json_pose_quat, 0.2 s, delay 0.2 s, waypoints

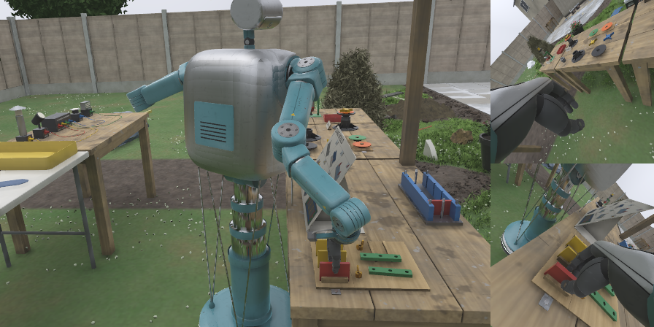R -231 -489 49, 0 0 -100, 83 56 0, 15, tips 15 32 124, 21 62 125, 4 61 125. L 302 479 268, -1 1 -100, -100 0 1, 24, tips 15 -27 124, 21 -66 125, 4 -66 125. Base. Camera -1071 -901 655, 72 61 -32, 63 -77 -4
{"right": {"position": [-0.231, -0.489, 0.049], "rotation": [0.002, 0.466, 0.885, 0.000], "gripper": 0.015, "thumb": [0.015, 0.032, 0.124], "index": [0.021, 0.062, 0.125], "middle": [0.004, 0.061, 0.125]}, "left": {"position": [0.302, 0.479, 0.268], "rotation": [0.000, -0.709, 0.705, 0.004], "gripper": 0.024, "thumb": [0.015, -0.027, 0.124], "index": [0.021, -0.066, 0.125], "middle": [0.004, -0.066, 0.125]}, "base": [0.000, 0.000, 0.000]}

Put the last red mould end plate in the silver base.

{"right": {"rotation": [0.002, 0.471, 0.882, 0.000], "gripper": 0.003, "thumb": [0.015, 0.035, 0.124], "index": [0.021, 0.053, 0.125], "middle": [0.004, 0.055, 0.125]}, "left": {"position": [0.303, 0.479, 0.268], "rotation": [0.001, -0.714, 0.700, 0.004], "gripper": 0.025}}
